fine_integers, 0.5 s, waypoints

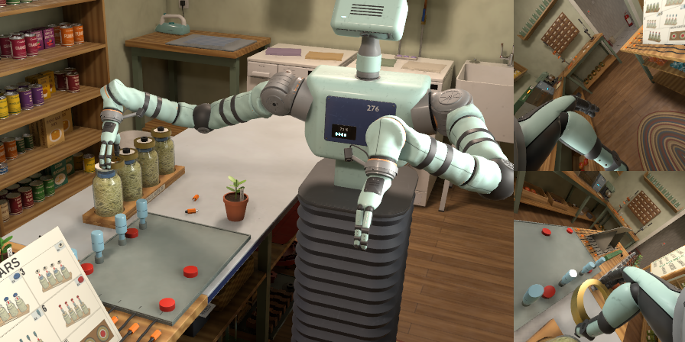R 218 -698 226, 0 0 -100, 98 20 0, 67, tips 13 1 105, 18 80 106, 3 80 105. L 554 109 322, 0 0 -100, -100 0 0, 81, tips 13 10 103, 18 -89 104, 3 -90 105. Base. Camera 1640 263 901, -87 -31 -39, -34 94 2
21783,-69811,22644,19830,24355,47,6689,1304,57,10457,1777,7992,10552,325,8020,10509,55445,10900,32202,-22213,22213,21,8060,1269,1031,10332,1783,-8903,10426,347,-8952,10525,0,0,0

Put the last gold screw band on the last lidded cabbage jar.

16482,-75643,20496,22305,22074,16,5194,1383,1805,10447,1705,6805,10650,317,7382,10510,55440,10891,32190,-22202,22198,10,8060,1269,1031,10332,1783,-8903,10426,347,-8952,10525,19,-2,1
